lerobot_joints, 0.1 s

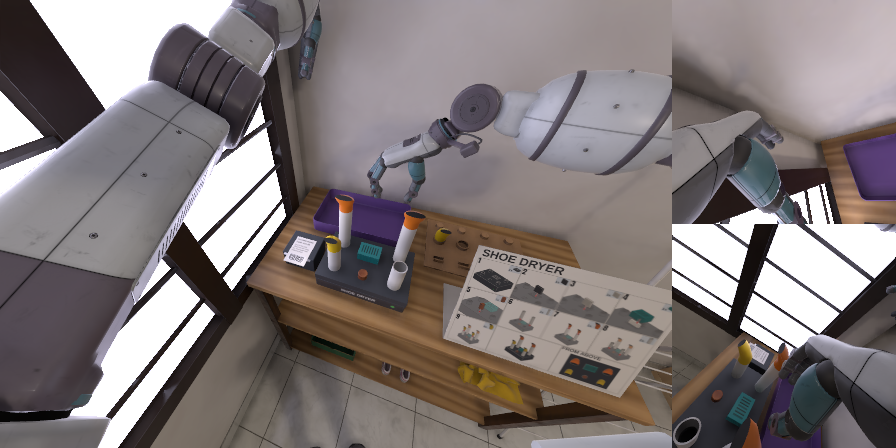R joints 110 62 -100 113 106 -51 -21, 604 -182 335, 0 1 -100, 39 92 1, 59, tips 22 18 153, 33 97 155, 9 98 155. L joints 106 -5 -36 29 22 -101 13, 924 47 548, -26 22 -94, -96 -4 26, 119, tips 21 14 152, 30 -130 154, 6 -130 154. Torso joints 551. Base. Camera 132 -4 712, 69 -3 -72, -5 -100 0
{"right_j1.pos": 110.0, "right_j2.pos": 62.0, "right_j3.pos": -99.6, "right_j4.pos": 113.2, "right_j5.pos": 106.1, "right_j6.pos": -51.4, "right_j7.pos": -20.9, "right_grip.pos": 50, "right_thumb_x.pos": 21.7, "right_thumb_y.pos": 18.1, "right_thumb_z.pos": 153.0, "right_index_x.pos": 33.5, "right_index_y.pos": 97.2, "right_index_z.pos": 154.8, "right_middle_x.pos": 9.1, "right_middle_y.pos": 97.8, "right_middle_z.pos": 154.5, "left_j1.pos": 105.8, "left_j2.pos": -4.8, "left_j3.pos": -35.8, "left_j4.pos": 28.5, "left_j5.pos": 21.6, "left_j6.pos": -100.7, "left_j7.pos": 13.0, "left_grip.pos": 100, "left_thumb_x.pos": 21.4, "left_thumb_y.pos": 13.6, "left_thumb_z.pos": 151.9, "left_index_x.pos": 29.9, "left_index_y.pos": -129.6, "left_index_z.pos": 153.6, "left_middle_x.pos": 5.8, "left_middle_y.pos": -130.1, "left_middle_z.pos": 154.5, "t1.pos": 551.0, "forward.pos": 0.0, "left.pos": 0.0, "turn_left.pos": 0.0}

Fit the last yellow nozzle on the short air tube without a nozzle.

{"right_j1.pos": 109.0, "right_j2.pos": 64.3, "right_j3.pos": -100.3, "right_j4.pos": 109.1, "right_j5.pos": 109.3, "right_j6.pos": -52.3, "right_j7.pos": -28.8, "right_grip.pos": 50, "right_thumb_x.pos": 21.7, "right_thumb_y.pos": 18.2, "right_thumb_z.pos": 153.0, "right_index_x.pos": 33.5, "right_index_y.pos": 97.4, "right_index_z.pos": 154.8, "right_middle_x.pos": 9.1, "right_middle_y.pos": 97.9, "right_middle_z.pos": 154.5, "left_j1.pos": 105.9, "left_j2.pos": -4.7, "left_j3.pos": -35.8, "left_j4.pos": 28.9, "left_j5.pos": 21.6, "left_j6.pos": -100.9, "left_j7.pos": 13.1, "left_grip.pos": 100, "left_thumb_x.pos": 21.4, "left_thumb_y.pos": 13.5, "left_thumb_z.pos": 151.9, "left_index_x.pos": 29.9, "left_index_y.pos": -129.6, "left_index_z.pos": 153.6, "left_middle_x.pos": 5.8, "left_middle_y.pos": -130.1, "left_middle_z.pos": 154.5, "t1.pos": 550.4, "forward.pos": -0.1, "left.pos": -0.1, "turn_left.pos": 0.0}
